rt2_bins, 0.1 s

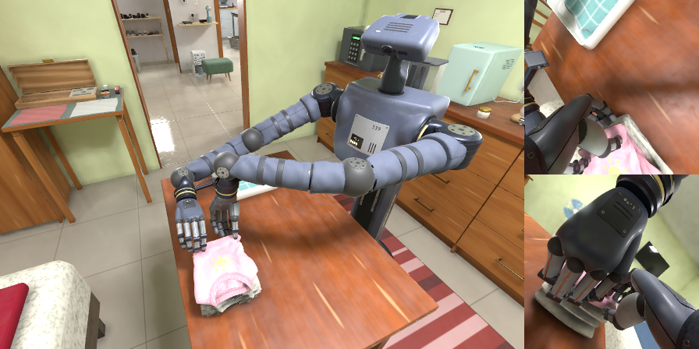R 716 -85 89, 26 55 -80, 16 79 59, 20, tips 15 32 123, 21 67 125, 4 66 125, -13 62 121, -28 64 109. L 619 -64 89, 26 55 -79, 15 79 60, 27, tips 15 -26 124, 21 -67 125, 4 -68 125, -12 -68 122, -28 -70 109. Base. Camera 858 382 679, -49 -63 -60, -79 62 0

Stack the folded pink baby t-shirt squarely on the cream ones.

0 127 125 131 128 128 128 191 128 124 128 128 128 128 128 130 129 128 133 128 128 133 128 127 126 131 127 128 128 185 128 128 128 128 128 128 128 128 128 128 128 128 128 128 128 128 128 128
